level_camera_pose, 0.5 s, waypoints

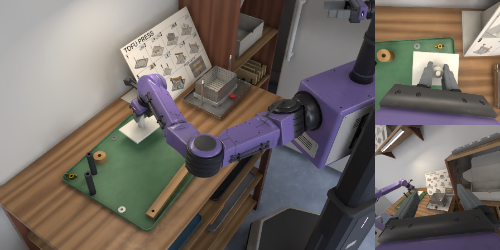R 530 677 1308, -99 7 15, 16 17 97, 94. L -170 939 1005, -29 90 32, 74 0 67, 25. Base. Camera 1055, 0 70 71, 100 0 0
R632669577401507515516517597094 L457735501471590532574500567025 B500500500

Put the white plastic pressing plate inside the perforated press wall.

R633669577 L490711531470590530571500570000
